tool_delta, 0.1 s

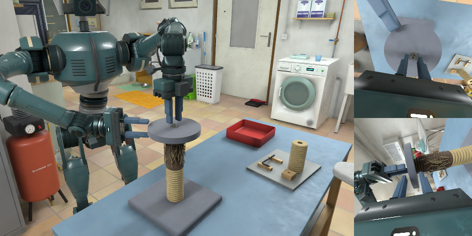R -100 314 727, 99 1 -13, -1 100 0, 32. L -12 278 717, -1 100 0, 76 0 65, 24. Base. Camera 587, 0 36 93, 100 1 0

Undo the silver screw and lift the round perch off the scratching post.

R500500529500500501500 L498500510500500500500 B500500500
